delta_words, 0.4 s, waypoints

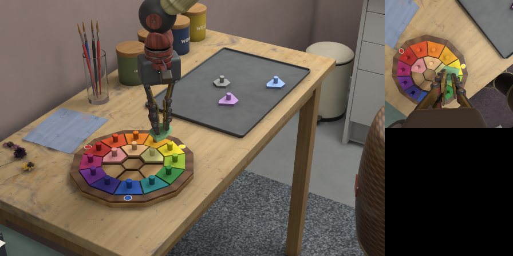R -80 765 1243, -1 100 1, 96 1 29, 12. Base. Camera 1721, 0 53 85, 100 0 0

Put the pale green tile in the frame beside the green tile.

R left 22 down 6 near 70 ccw 1 close 12 B500500500
